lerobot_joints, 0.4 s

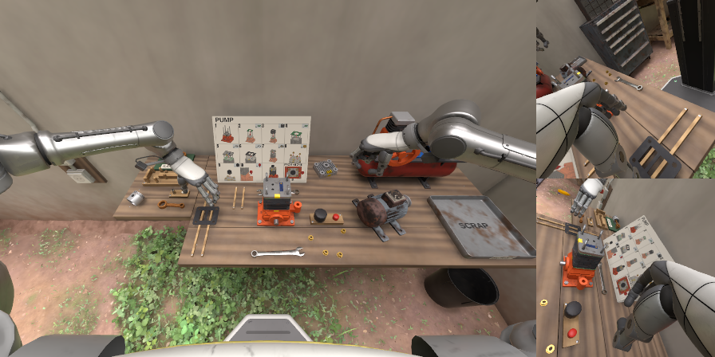R joints 38 82 -39 128 85 -53 1, 549 -296 277, 0 0 -100, 62 79 0, 9, tips 17 32 122, 18 69 124, 7 47 80, -11 43 71. L joints 65 64 -76 100 123 -65 -74, 538 249 149, -11 3 -99, 36 93 -1, 104, tips 9 10 133, 25 -112 135, 7 -112 135, -11 -113 131. Torso joints 776. Base. Head 0 49. Camera 134 0 712, 66 0 -75, 0 -100 0
{"right_j1.pos": 37.7, "right_j2.pos": 81.6, "right_j3.pos": -38.6, "right_j4.pos": 127.7, "right_j5.pos": 84.7, "right_j6.pos": -52.5, "right_j7.pos": 1.3, "right_grip.pos": 9, "right_thumb_x.pos": 16.7, "right_thumb_y.pos": 32.3, "right_thumb_z.pos": 122.3, "right_index_x.pos": 17.9, "right_index_y.pos": 69.4, "right_index_z.pos": 123.8, "right_middle_x.pos": 7.1, "right_middle_y.pos": 46.5, "right_middle_z.pos": 79.6, "right_ring_x.pos": -10.7, "right_ring_y.pos": 43.4, "right_ring_z.pos": 71.0, "left_j1.pos": 64.5, "left_j2.pos": 64.4, "left_j3.pos": -76.4, "left_j4.pos": 100.0, "left_j5.pos": 123.0, "left_j6.pos": -65.0, "left_j7.pos": -73.9, "left_grip.pos": 100, "left_thumb_x.pos": 8.8, "left_thumb_y.pos": 10.2, "left_thumb_z.pos": 132.7, "left_index_x.pos": 25.0, "left_index_y.pos": -111.5, "left_index_z.pos": 135.2, "left_middle_x.pos": 6.7, "left_middle_y.pos": -112.2, "left_middle_z.pos": 135.5, "left_ring_x.pos": -11.0, "left_ring_y.pos": -113.2, "left_ring_z.pos": 131.2, "t1.pos": 776.5, "forward.pos": 0.0, "left.pos": 0.0, "turn_left.pos": 0.0, "pan.pos": 0.1, "tilt.pos": 48.7}

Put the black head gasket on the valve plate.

{"right_j1.pos": 37.3, "right_j2.pos": 81.4, "right_j3.pos": -38.9, "right_j4.pos": 127.6, "right_j5.pos": 84.1, "right_j6.pos": -52.3, "right_j7.pos": 1.3, "right_grip.pos": 9, "right_thumb_x.pos": 16.6, "right_thumb_y.pos": 32.4, "right_thumb_z.pos": 122.4, "right_index_x.pos": 17.8, "right_index_y.pos": 68.9, "right_index_z.pos": 123.6, "right_middle_x.pos": 7.1, "right_middle_y.pos": 46.8, "right_middle_z.pos": 79.6, "right_ring_x.pos": -10.7, "right_ring_y.pos": 43.6, "right_ring_z.pos": 71.0, "left_j1.pos": 56.1, "left_j2.pos": 62.6, "left_j3.pos": -79.6, "left_j4.pos": 97.6, "left_j5.pos": 117.1, "left_j6.pos": -48.1, "left_j7.pos": -65.3, "left_grip.pos": 100, "left_thumb_x.pos": 9.2, "left_thumb_y.pos": 9.9, "left_thumb_z.pos": 132.7, "left_index_x.pos": 24.9, "left_index_y.pos": -112.0, "left_index_z.pos": 135.3, "left_middle_x.pos": 6.7, "left_middle_y.pos": -112.4, "left_middle_z.pos": 135.4, "left_ring_x.pos": -11.0, "left_ring_y.pos": -112.8, "left_ring_z.pos": 131.2, "t1.pos": 780.7, "forward.pos": 0.1, "left.pos": -0.2, "turn_left.pos": 0.0, "pan.pos": 0.1, "tilt.pos": 48.7}
